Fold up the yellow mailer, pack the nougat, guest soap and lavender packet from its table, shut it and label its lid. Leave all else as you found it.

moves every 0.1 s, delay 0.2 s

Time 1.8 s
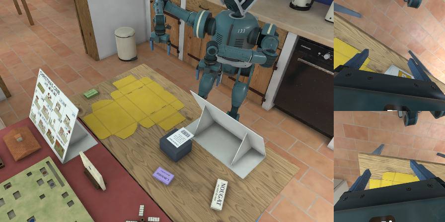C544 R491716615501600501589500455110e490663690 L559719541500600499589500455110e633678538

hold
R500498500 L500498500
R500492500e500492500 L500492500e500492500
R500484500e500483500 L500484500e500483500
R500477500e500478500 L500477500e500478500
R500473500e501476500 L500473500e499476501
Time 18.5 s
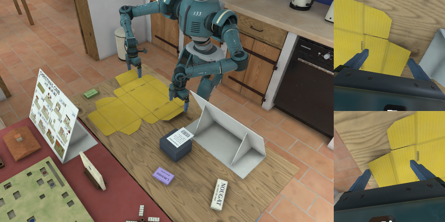C544 R450742596500600498565498424110e433673669 L517740519498600501565502424110e592670520

R521495513498499497500 L504497538504500502500e508497500
R521496514 L505499538
R521496514 L505499536505499501500
R520496513498500497500 L503499534
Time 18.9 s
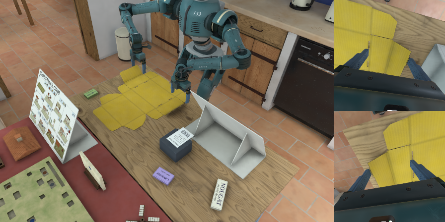C544 R457739603500600498566498425110e432670674 L520736532498600500566501425110e594668520

R520495508 L500499531
R518495503 L499500525
R507501507499499498500 L506507509
R492508512 L512513492
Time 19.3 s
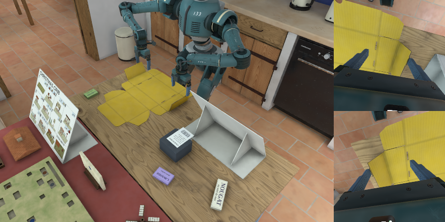C544 R464736607502600497566497425110e432670676 L520734543498600501566502425110e593668520

R480509510 L509514482
R470505502 L498507472
R461500490e500496501 L484499463
R457497479e499493490 L473497460
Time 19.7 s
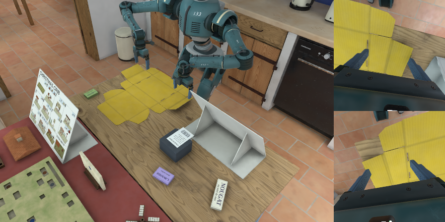C544 R457739610503600496567495426110e432671683 L522738536497600504566505425110e597669520

R461497466 L462498465500500501500
R470501457 L454501475e456503501
R478504452 L449504483e449502504
R484508452 L450508490e449503507
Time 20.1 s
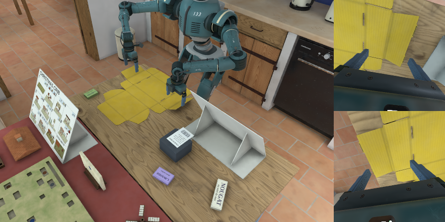C544 R441738597504600497567495426110e432669672 L507737521497600505566506425110e584670520

R497514462 L461514501e459507508
R507516473 L474515510e474510508
R508511487 L488510510e488506504
R504504496 L496504504e496501501
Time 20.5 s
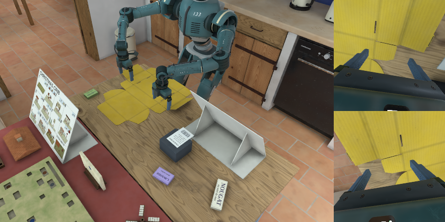C544 R438742581504600497567495426110e435672659 L491742520497600505566505425110e568671522

Le500501500
hold
hold
hold
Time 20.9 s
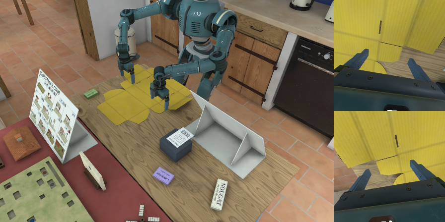C544 R439744579503600496567495426110e436674655 L489743522497600504566506425110e565673523

hold
R498511494500499500500 L496511503500499500500
R497521489 L492521505500498500500
R499523491500499499500 L493523504
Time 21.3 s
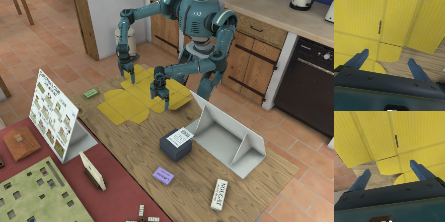C544 R439746578503600496567495426110e437675654 L489745522496600504567506426110e565674524

R501517496 L495517503
R503508497 L496509504
R505502495 L495502505
R506502493 L494502507
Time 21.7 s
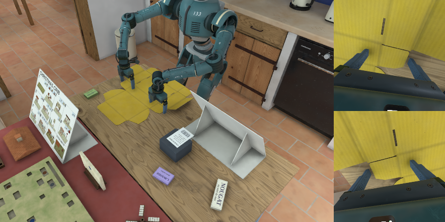C544 R439752576503600496568495427110e439679650 L486752524497600504568505427110e561678526

R507502492 L494501507
R505499494 L495499506
R506496494 L495495506
R506491494 L494491507
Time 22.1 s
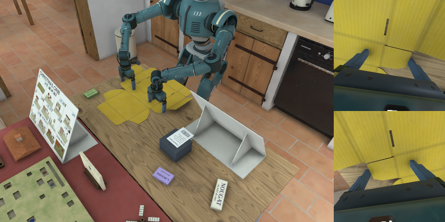C544 R440753575502600498568497426110e440679648 L485752524498600503568504427110e560678526

R507486493 L494487508
R509481491 L491481510
R512478488498499498480 L489477512502500502480
R515476486 L486476516
